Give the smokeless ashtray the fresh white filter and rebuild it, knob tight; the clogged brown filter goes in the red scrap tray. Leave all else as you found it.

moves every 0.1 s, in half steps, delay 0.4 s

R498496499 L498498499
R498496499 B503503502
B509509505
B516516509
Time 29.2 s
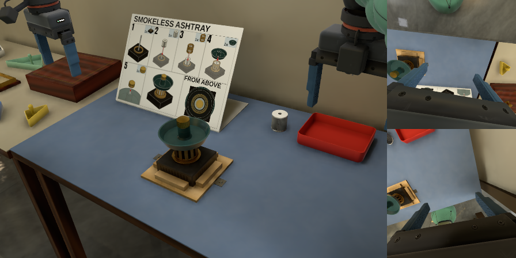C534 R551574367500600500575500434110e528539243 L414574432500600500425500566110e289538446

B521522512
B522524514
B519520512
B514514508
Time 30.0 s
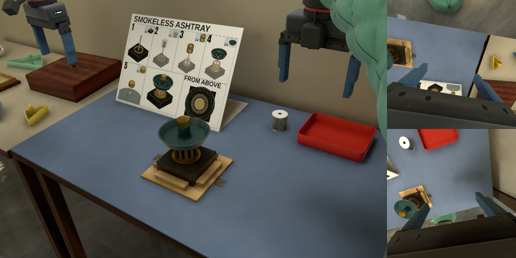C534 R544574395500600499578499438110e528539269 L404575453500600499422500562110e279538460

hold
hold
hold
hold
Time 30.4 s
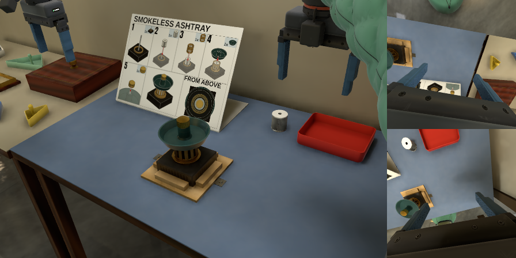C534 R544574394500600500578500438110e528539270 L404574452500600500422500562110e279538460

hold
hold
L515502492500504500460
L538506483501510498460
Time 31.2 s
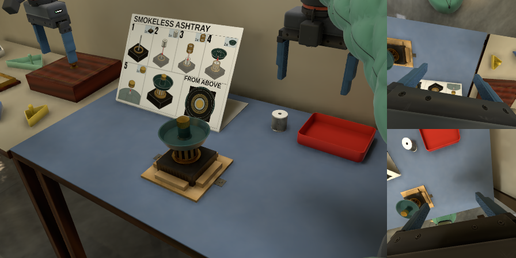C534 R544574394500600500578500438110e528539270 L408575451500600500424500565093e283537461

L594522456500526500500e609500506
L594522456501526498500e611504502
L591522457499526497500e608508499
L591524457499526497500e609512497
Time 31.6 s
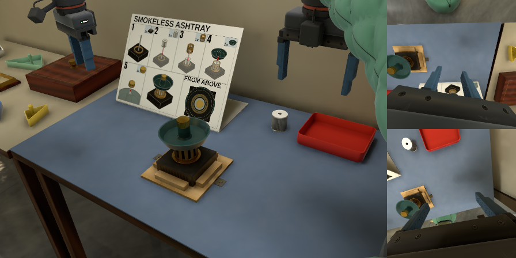C534 R544574394500600500578500438110e528539270 L428580442499600500438499578046e304534462

L594526456501526498500e614516493
L591528457501526498500e611520489
L589530458500526500500e607524487
L585530460500524500500e605526484
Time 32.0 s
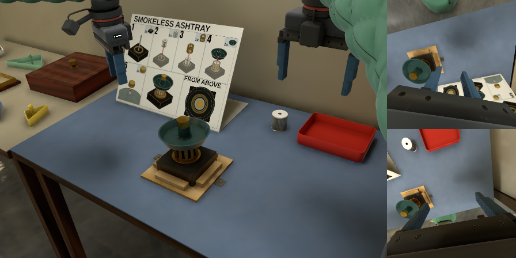C534 R544574394500600500578500438110e528539270 L450585432500600500455500589046e326534461

L577534463501522498500e596530483
L562534471499520497500e578532488
L539528481499514497500
L517520493501508498500
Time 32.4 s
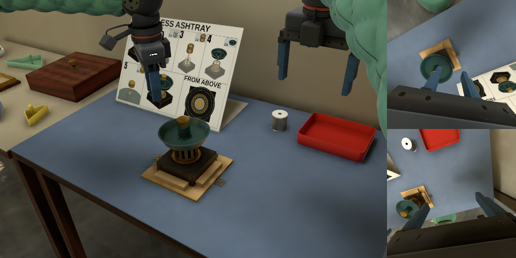C534 R544574394500600500578500438110e528539270 L471592423499600500473500596046e349537458

L504508497501504498500
hold
L496498498
hold
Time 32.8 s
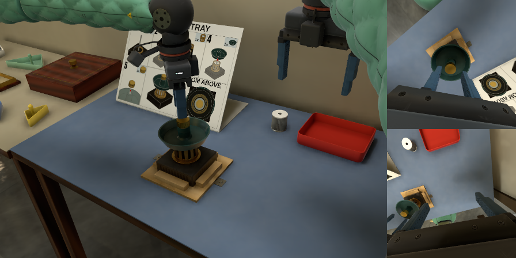C534 R544574394500600500578500438110e528538270 L481599419500600500484500599046e359540456

hold
hold
hold
hold
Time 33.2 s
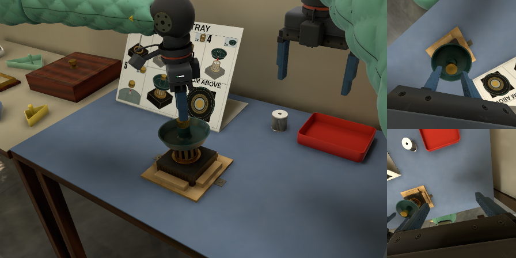C534 R544574394500600500578500438110e528538270 L481600418500600500485500599046e359541456

L496496500
L494494499
hold
L496496500
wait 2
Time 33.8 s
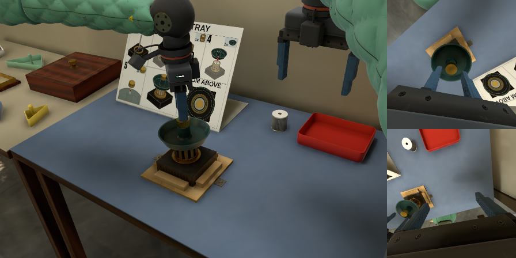C534 R544574394500600500578500438110e528538270 L480600418500600500485500599046e359541456

L498506499
L500516500
L500524500
L498524499
L496518498
L496510500
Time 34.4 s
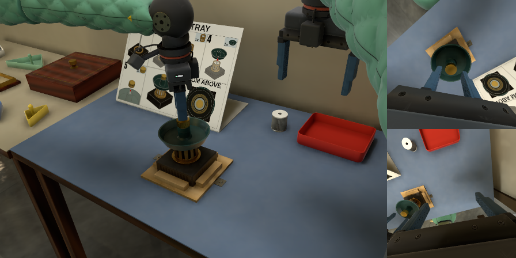C534 R544574394500600500578500438110e528538270 L480601418500600500485500599046e359542456

hold
L498498499
L498498499500500500460
L498498499500500500460
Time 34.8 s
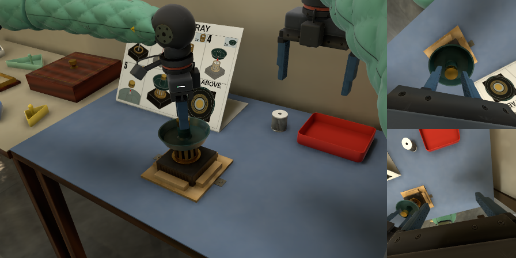C534 R544574394500600500578500438110e528538270 L481606418500600500485500599046e360544457

L498496499500500500460
hold
L496496500500500500470
hold
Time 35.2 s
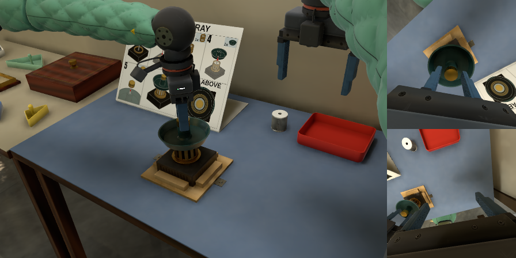C534 R544574394500600500578500438110e528538270 L481607418500600500485500599046e360544457

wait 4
L496496500500454500500e510488489
L496496500500408500500
L496496500500390500500e510470480
L496496500500388500500
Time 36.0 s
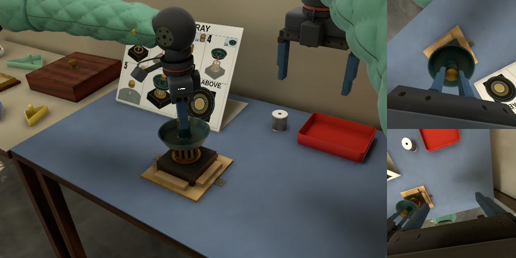C534 R544574394500600500578500438110e528538270 L481607418500600500485500599029e360544457

L496496500500388500500e512468477
L496496500500390500500
L496496500500388500500e512464472
L496496500500390500500
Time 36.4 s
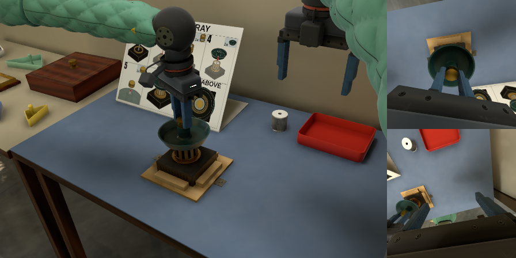C534 R544574394500600500578500438110e528538270 L481607418500600500428500569029e359536453

L496496500500390500500e514462467
L496494500500390500500
L496494500500390500500e517460462
L496494500502390501500
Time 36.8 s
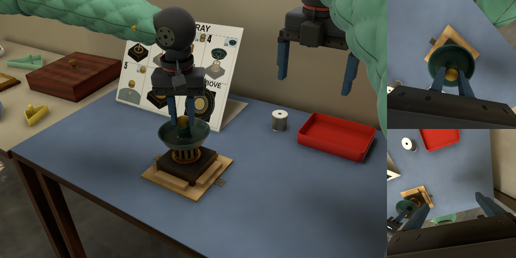C534 R544574394500600500578500438110e528539270 L481607418500600500400500493029e359527448

L496494500502390501500e523460455
L496494500500390500500e523460451
L496494500500392500500
L496494500500390500500e528460445
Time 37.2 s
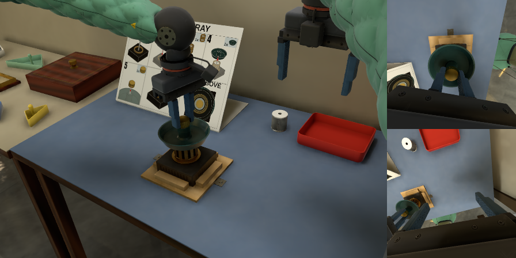C534 R544574394500600500578500438110e528539270 L481607418500600500439500421029e360516439

L496494500500390500500
L496494500499392502500e534466437
L496494500499390502500
L496494498500390500500
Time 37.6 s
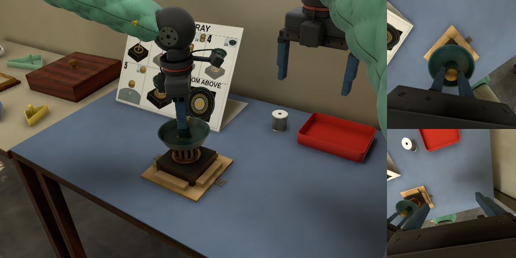C534 R544574394500600500578500438110e528538270 L481607418500600500518500402029e362504427

L496494500502390501500
L496494500502390501500e545474420
L496492500502390501500
L496492500502390501500e544488435
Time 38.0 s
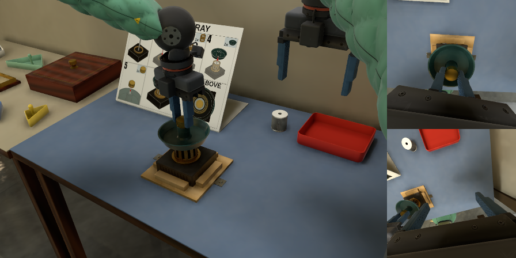C534 R544574394500600500578500438110e528539270 L481607418500600499584499446029e365495412

L497492501499390502500e531502471
L497492501500400500500e521512499
L497492501500440500500e515514510
L497492501500478500500
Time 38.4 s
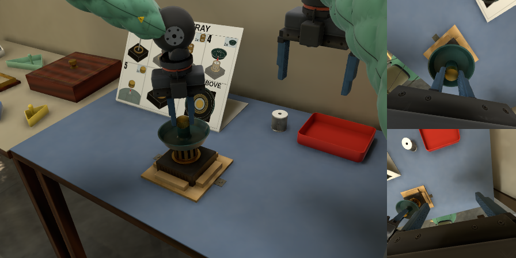C534 R544574394500600500578500438110e528538270 L481606418500600500596500528029e371488395

hold
L496492500500500500500
L496492500500500500510
L496494500500500500509e512516520
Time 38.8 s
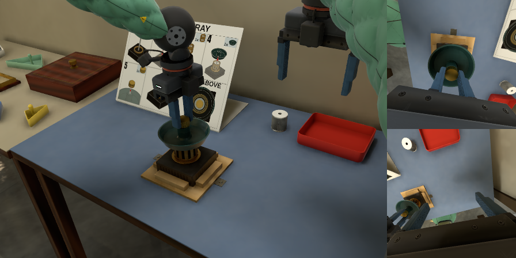C534 R544574394500600500578500438110e528538270 L481606418500600500565500576029e372487393

L496494498500508500500e506524541
L496496498500542500500e497536572
L497500501500580500500
L497500501499598502500e486564612
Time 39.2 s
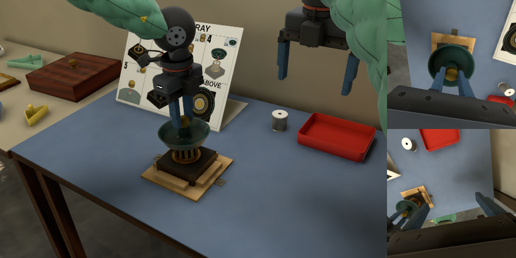C534 R544574394500600500578500438110e528538270 L481606418500600500565500576029e371487394

L498500499499606502500e480592642
L497498501500610500500
L497496501501608498500
L498496495500610500500
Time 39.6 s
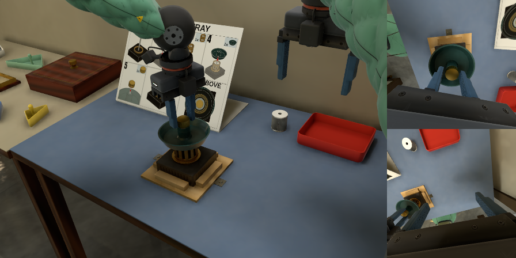C534 R544574394500600500578500438110e528538270 L480606418500600500590500544038e366495412

L497498496500608500500
L496498500498606499500
L497498501498608499500
L497498501500608500500e511560541
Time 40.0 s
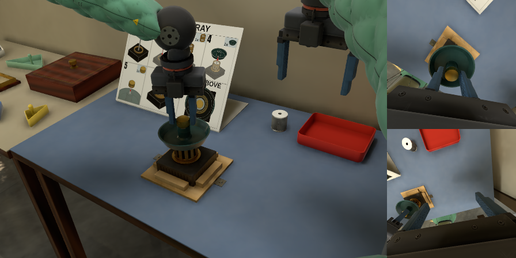C534 R544574395500600500578500438110e528538270 L481606419500600500593500462038e361509433

L496498498500608500500
L497496496500608500500e512556533
L498498499500610500500
L498498499500610500500
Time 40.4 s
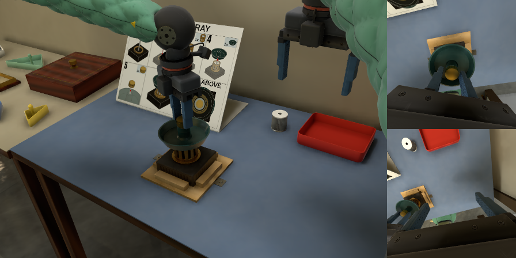C534 R544574394500600500578500438110e528539270 L481606419500600500535500406038e359521444

L497498501500610500500e512556529
L496498500500608500500
L496496498500610500500e513550522
L498498499500608500500
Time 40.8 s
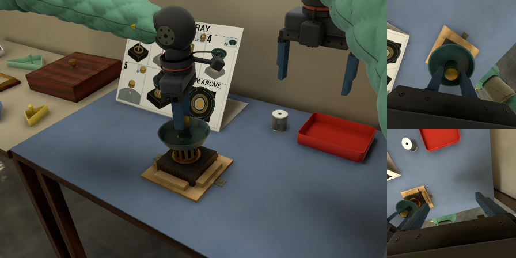C534 R544574394500600500578500438110e528539270 L481606418500600500454500411038e359532451

L498496499500608500500e516548517
L498498499500610500500
L496498498500610500500e515548514
L496498498500608500500
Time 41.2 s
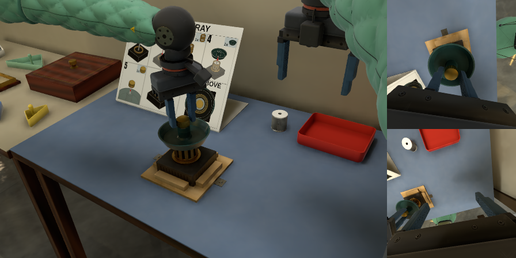C534 R544574394500600500578500438110e528538270 L481606418500600500403500474038e359541456

L498496499500608500500e515542510
L497498501500608500500
L496498500500606500500e516538508
L496498500500570500500
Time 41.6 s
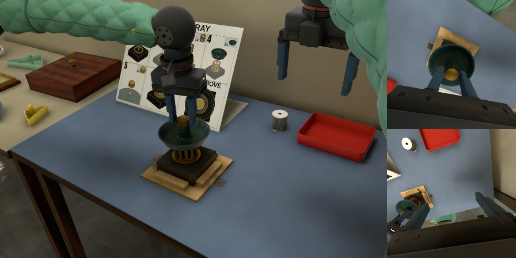C534 R544574394500600500578500438110e528539270 L481606418500600500416500554038e360549459

L498496499500526500500
hold
L498496499500500500462
hold
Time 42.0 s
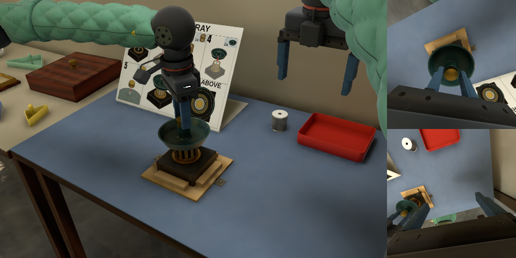C534 R544574394500600500578500438110e528538270 L481606418500600500479500598038e361555461

hold
hold
L496498500500496500500
L496498500500462500500
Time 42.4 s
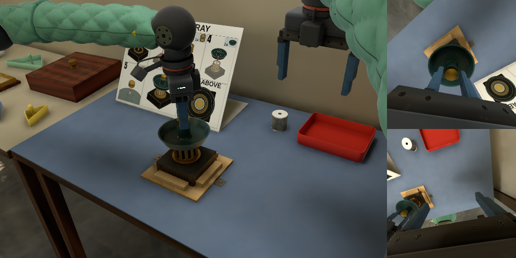C534 R544574394500600500578500438110e528538270 L481606418500600500485500599036e361555461

L496496500500418500500
L496496500500398500500e506476488
L496496500500392500500
L496496500500388500500
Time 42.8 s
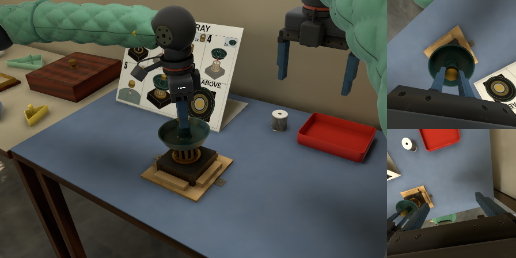C534 R544574394500600500578500438110e528538270 L481606418500600500480500598029e361554461

L496496500500388500500e508470484
L496496500500390500500
L496496500500390500500
L496496500500388500500e510468480
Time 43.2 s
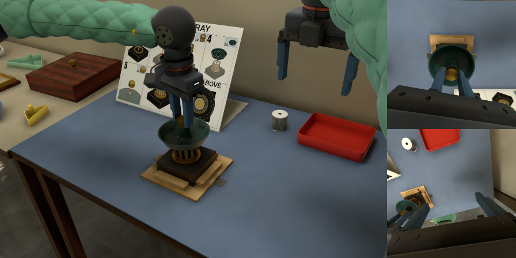C534 R544574394500600500578500438110e528539270 L481606418500600500417500556029e360548459

L496496500500388500500
L496496500502390501500e513466475
L496496500500388500500
L496496500500390500500e512464472
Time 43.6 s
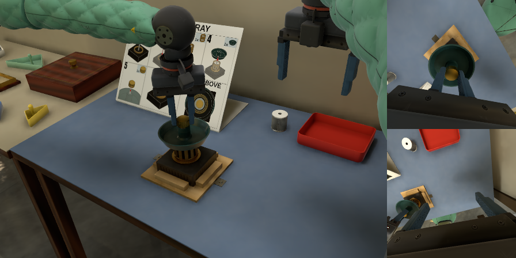C534 R544574394500600500578500438110e528538270 L481606418500600500403500477029e359539455

L496496500499388502500
L496496500499390502500e516462468
L496496500499390502500
L496494500500388500500
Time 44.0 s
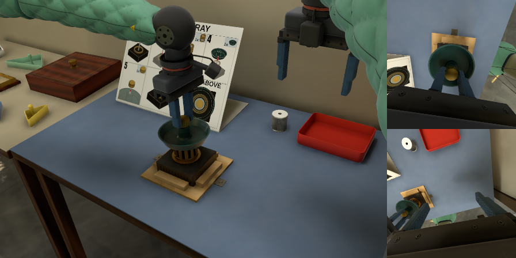C534 R544574394500600500578500438110e528539270 L481606418501600500452500412029e359529450

L496494500500390500500e519460458
L496494500500390500500
L496494500500388500500
L496494500499390502500e526460448
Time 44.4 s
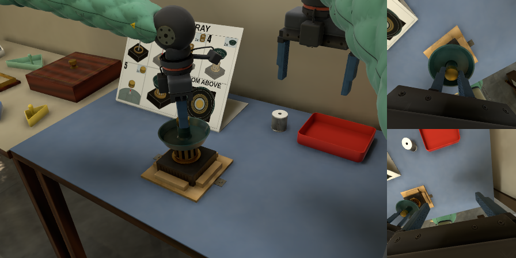C534 R544574394500600500578500438110e528539270 L481606418500600500533500406029e359519442

L496494500499392502500
L496494500502392501500
L496494500502392501500
L496494500499392502500e537464431
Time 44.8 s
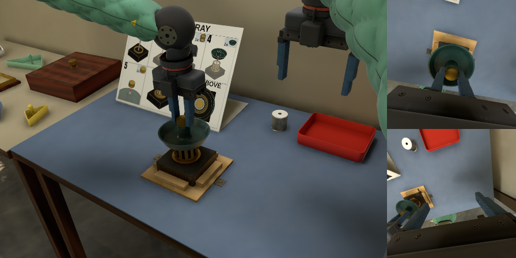C534 R544574394500600500578500438110e528539270 L481606418500600500592499462029e361508431

L496494500499394502500
L496494500502426501500
L496494500502472501500
hold
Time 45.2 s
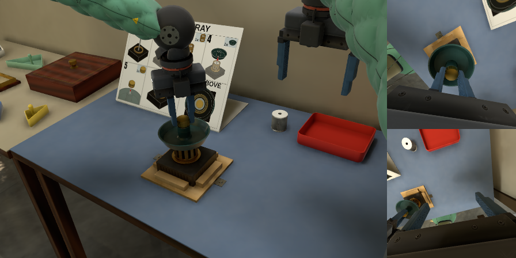C534 R544574394500600500578500438110e528539270 L481606418501600500591500542029e364497417

hold
L496494500500502500510e515520519
L496496500500510500509e509532540
L496496498500548500500e495568594
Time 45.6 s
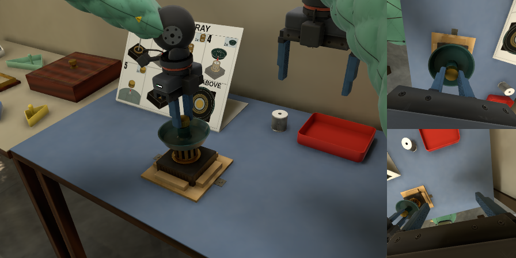C534 R544574394500600500578500438110e528538270 L481606418500600500564500577029e366493410

L496496500500588500500e490584612
L497500505500604500500
L500498500500608500500
L498498495500610500500
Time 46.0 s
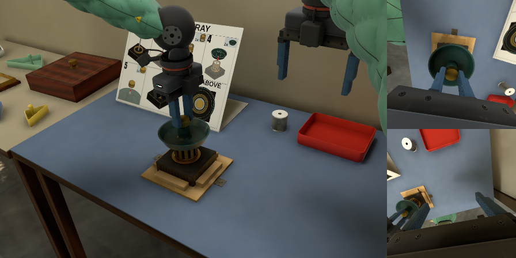C534 R544574394500600500578500438110e528538270 L481606418500600500570500571038e363499419

L497496496500608500500
L496498498500606500500
L497498501501606498500e510558543
L497498501501610498500
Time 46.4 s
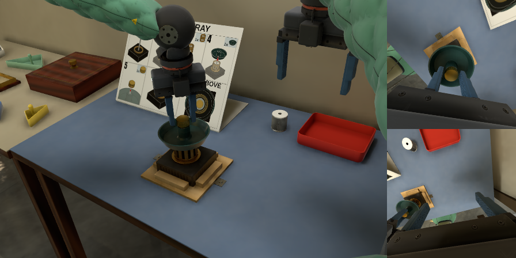C534 R544574395500600500578500438110e528539270 L481606419500600500600500499038e360512435

L496496500500608500500
L496498498500608500500e513558531
L498498499500608500500
L498498499500606500500
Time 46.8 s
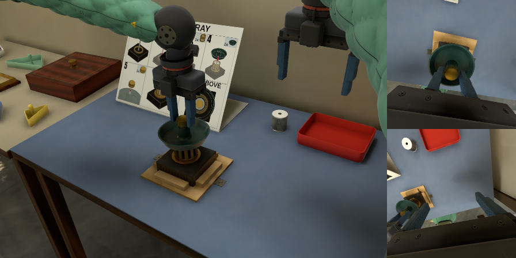C534 R544574394500600500578500438110e528538270 L481606418500600500567500426038e359523445

L498498499500608500500e515552523
L497498501500608500500
L496498500500610500500
L496498500500610500500e515550519
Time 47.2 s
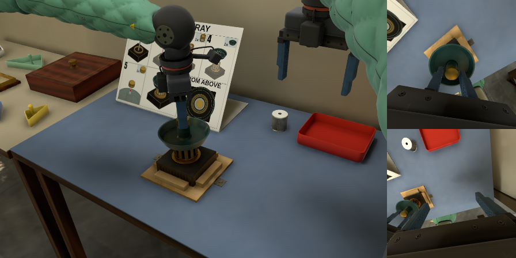C534 R544574394500600500578500438110e528539270 L481606418500600500490500401038e359533452

L498498499500608500500
L499496497500608500500e518544514
L498498499500608500500
L496498498500610500500
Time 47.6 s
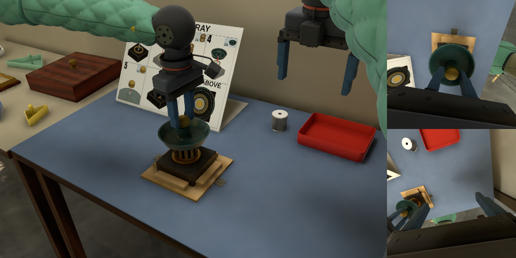C534 R544574394500600500578500438110e528539270 L480606419500600500419500441038e359542456

L496498500500608500500e516540508
L497496501500610500500
L498496499500600500500
L496498498500564500500
